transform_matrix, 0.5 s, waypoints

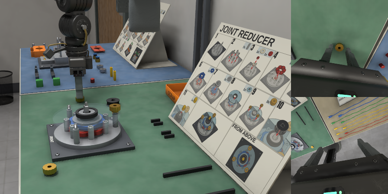R 517 -350 370, 0 0 -100, 0 -100 0, 110. L 433 419 33, 1 0 -100, -4 100 0, 41. Base. Camera 481 -652 398, 14 93 -34, 99 -15 1
right matrix: 1.000 0.000 -0.001 0.517 0.000 -1.000 0.000 -0.350 -0.001 0.000 -1.000 0.370; gripper: 0.110
left matrix: -0.999 -0.037 0.006 0.433 -0.037 0.999 0.001 0.419 -0.006 0.001 -1.000 0.033; gripper: 0.041
base: 0.000 0.000 0.000

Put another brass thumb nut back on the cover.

right matrix: 1.000 0.000 0.000 0.517 0.000 -1.000 0.000 -0.351 0.000 0.000 -1.000 0.370
left matrix: -0.999 -0.037 0.007 0.433 -0.037 0.999 0.001 0.419 -0.007 0.001 -1.000 0.015; gripper: 0.003
base: 0.000 0.000 0.001
